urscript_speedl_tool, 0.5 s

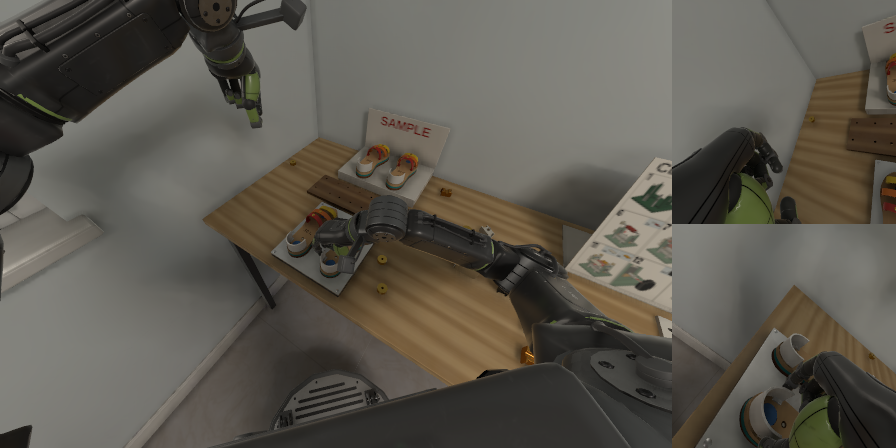R -12 476 304, -1 100 1, -84 -2 54, 34, tips 17 12 125, 16 78 126, 6 45 63, -10 43 56, -22 41 51. L -154 204 450, 0 100 0, 19 0 -98, 16, tips 17 -25 106, 17 -69 107, 6 -44 74, -10 -40 66, -21 -39 59. Base. Head -11 49. Camera 535, 0 75 66, 100 0 0

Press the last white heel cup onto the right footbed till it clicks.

speedl(in_tool([0.000, 0.001, -0.002, 0.00, 0.00, 0.00]), a=5) # right
rq_move(151) # right
set_thumb([-0.002, -0.005, 0.000]) # right
set_index([-0.001, 0.009, 0.000]) # right
set_middle([0.000, -0.004, 0.019]) # right
set_ring([0.000, -0.005, 0.010]) # right
set_little([0.000, -0.003, 0.011]) # right
speedl(in_tool([0.000, 0.000, 0.000, 0.00, 0.00, 0.00]), a=5) # left
rq_move(212) # left
set_thumb([0.000, 0.000, 0.000]) # left
set_index([0.000, 0.000, 0.000]) # left
set_middle([0.000, 0.000, 0.000]) # left
set_ring([0.000, 0.000, 0.000]) # left
set_little([0.000, 0.000, 0.000]) # left
set_base([0.000, 0.000, 0.000])
set_head([0.00, 0.00])
